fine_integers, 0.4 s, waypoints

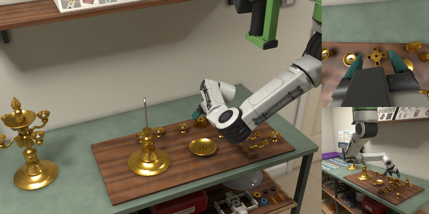R 797 191 82, 60 13 -79, 21 -98 0, 80. Base. Camera -475 847 1035, 79 -28 -54, -36 -93 -4
79718,19079,8204,-28922,-3014,-9999,8017,0,0,0

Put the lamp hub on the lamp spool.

80847,19321,3957,-28922,-3018,-10009,8017,1,0,0
